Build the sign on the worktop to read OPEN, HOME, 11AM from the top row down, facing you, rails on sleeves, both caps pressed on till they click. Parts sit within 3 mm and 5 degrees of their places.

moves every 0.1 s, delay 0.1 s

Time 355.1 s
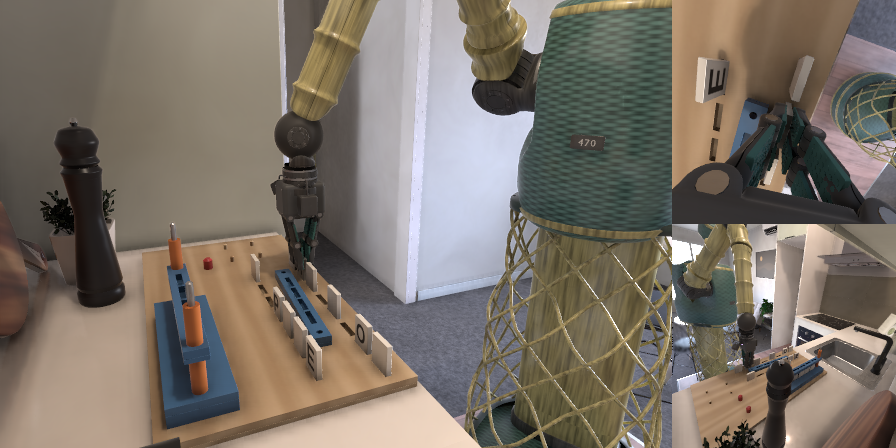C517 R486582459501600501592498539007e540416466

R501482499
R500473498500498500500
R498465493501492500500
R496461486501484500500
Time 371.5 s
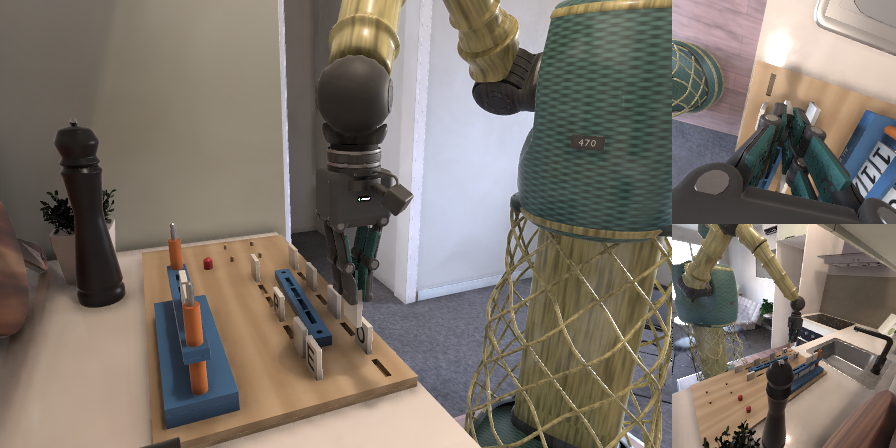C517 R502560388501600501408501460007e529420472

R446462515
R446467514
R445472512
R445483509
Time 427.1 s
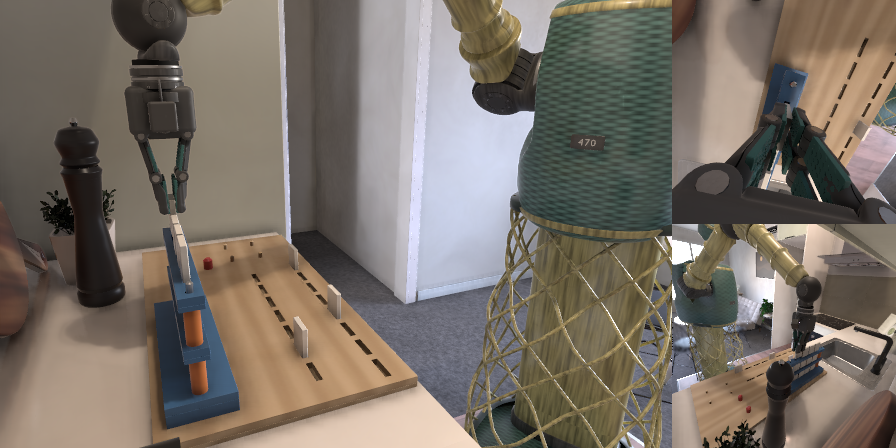C517 R445542407502600501592497538007e530424465

R500505500
R501504500
R501504500
R501505500
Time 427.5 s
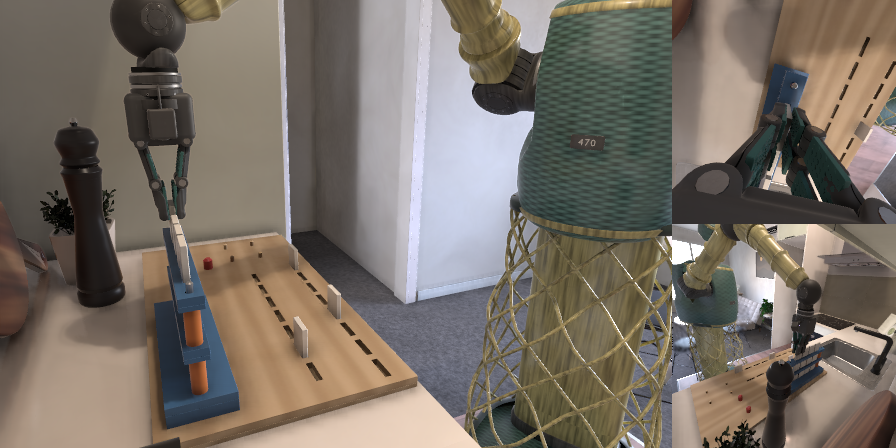C517 R445544407502600501592498539007e530425465

R500505500
R500505500
hold
hold
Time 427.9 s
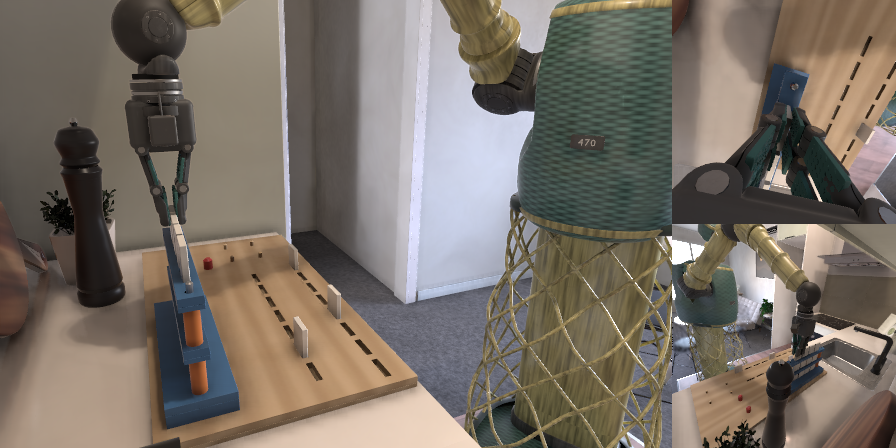C517 R444546407502600501592498539007e529425465

hold
R501500500500500500516
hold
hold
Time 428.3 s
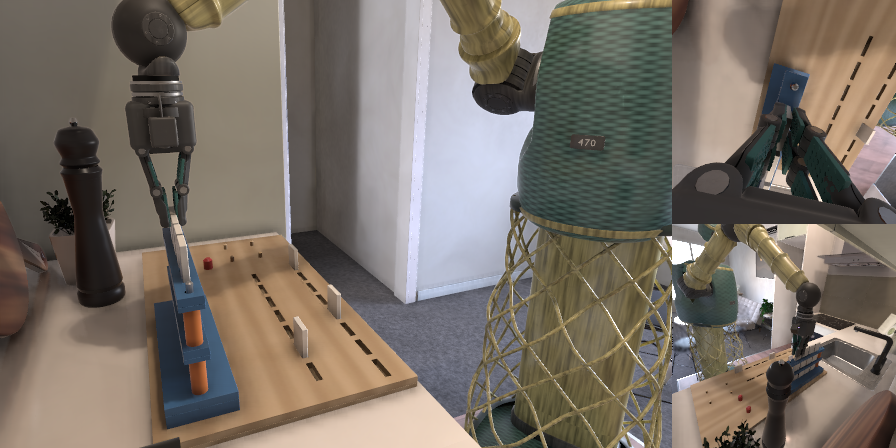C517 R445546407502600501592498539021e529425465

hold
R500498500
R500495500
R501489500
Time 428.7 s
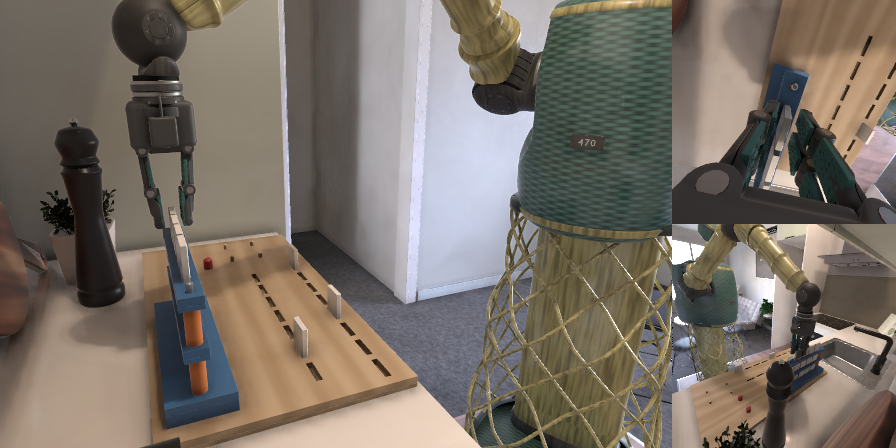C517 R444545407502600501592498539023e529425465

R501481501
R502480508500499500508
R503485518500498500500
R503494532500498500500
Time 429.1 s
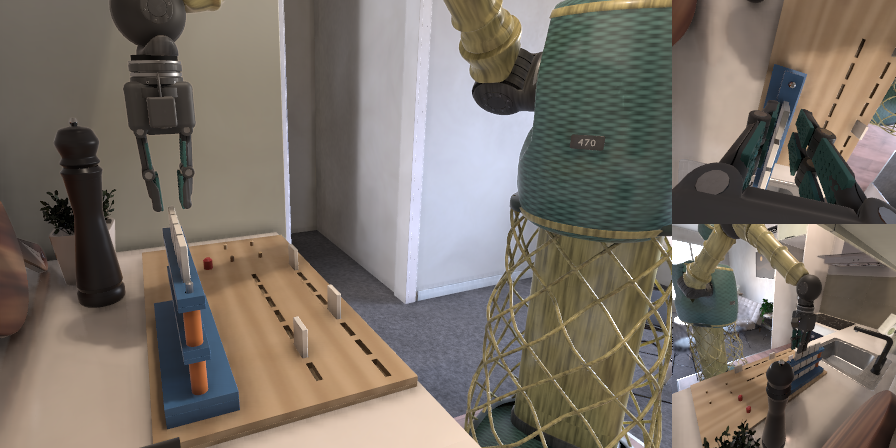C517 R445538409502600501592498540030e532420469

R501501545500497500500
R497509552500496500500
R492518555500495500500e484490532
R486527554500495500500e477499530
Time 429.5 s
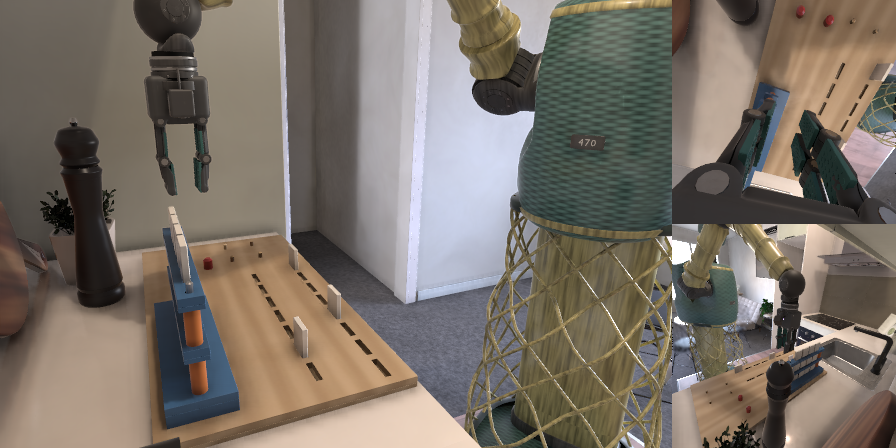C517 R445540428502600500590498544031e529413481

R479534552501496500500e472508526
R472537548501496500500e468516523
R467538544500495500500
R467537537500496500500
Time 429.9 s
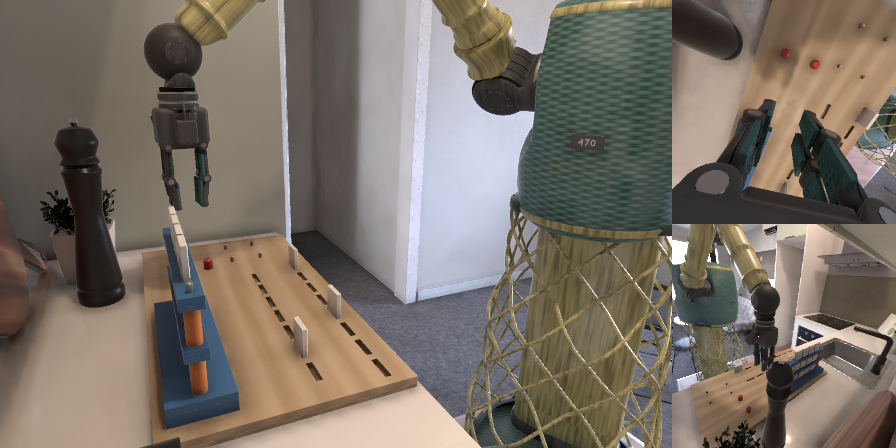C517 R435554450502600501586498550031e515419492

R470537529500497501500
R478537519500498501500
R489536509
R496534502500499501500
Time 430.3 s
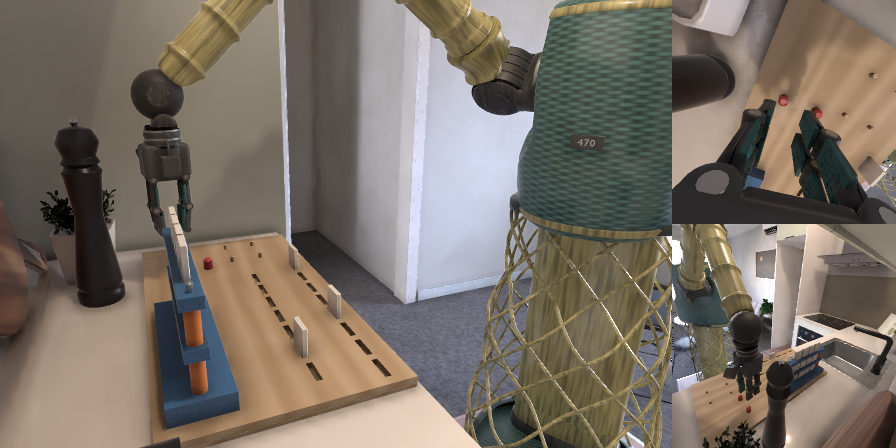C517 R424570461502600500584498554031e504431495

R499529500
R501521500
R502512500
R502504499
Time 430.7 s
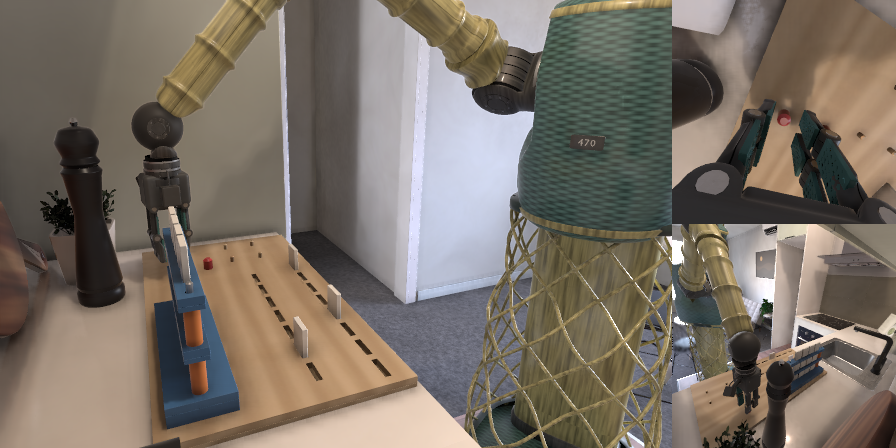C517 R423582462501600500584499555031e500437493

R501501499
hold
hold
R501504499
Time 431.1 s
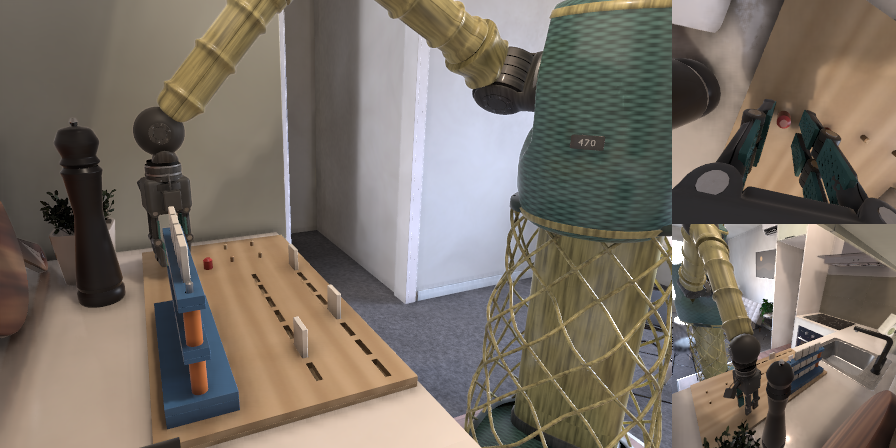C517 R423582461501600500584499555031e500437493

R501508499
R501511499
R500512500
R500510500
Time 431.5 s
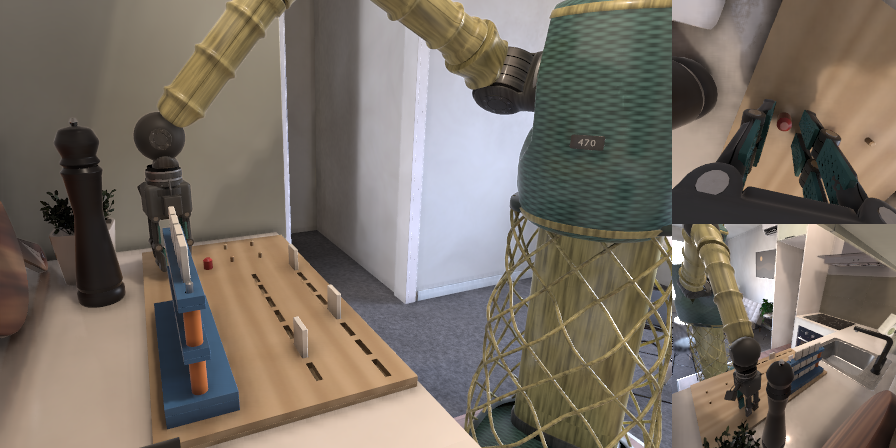C517 R423586461501600500584499555031e499440492

R501507500
hold
R501501500
R500500500500500500469
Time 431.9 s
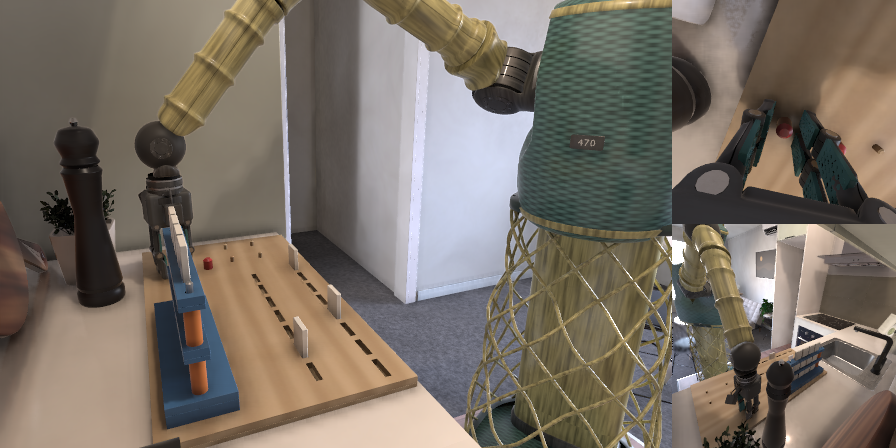C517 R423588461501600500584499555031e499441492

hold
hold
hold
hold
